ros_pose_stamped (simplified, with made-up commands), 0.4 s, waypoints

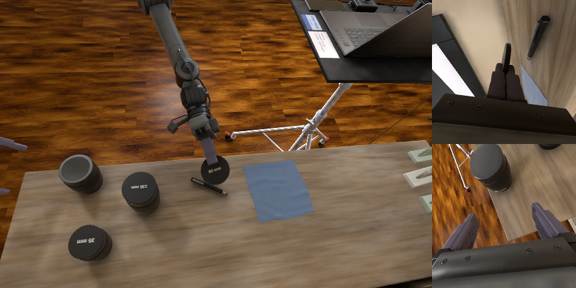R 525 -78 966, -1 63 -77, 95 -23 -20, 94. L 529 406 928, 97 17 -18, -23 37 -90, 7. Camera 813 312 1515, -49 16 -86, 14 98 10
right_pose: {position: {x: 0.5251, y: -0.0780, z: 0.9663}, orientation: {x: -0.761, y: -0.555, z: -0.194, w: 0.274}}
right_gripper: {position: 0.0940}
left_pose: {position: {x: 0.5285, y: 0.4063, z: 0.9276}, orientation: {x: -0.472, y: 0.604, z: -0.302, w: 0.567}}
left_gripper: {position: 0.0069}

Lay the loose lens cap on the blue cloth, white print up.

right_pose: {position: {x: 0.5253, y: -0.0778, z: 0.9664}, orientation: {x: -0.761, y: -0.555, z: -0.194, w: 0.274}}
left_pose: {position: {x: 0.5581, y: 0.5224, z: 0.9304}, orientation: {x: -0.657, y: 0.534, z: -0.275, w: 0.456}}
left_gripper: {position: 0.0000}
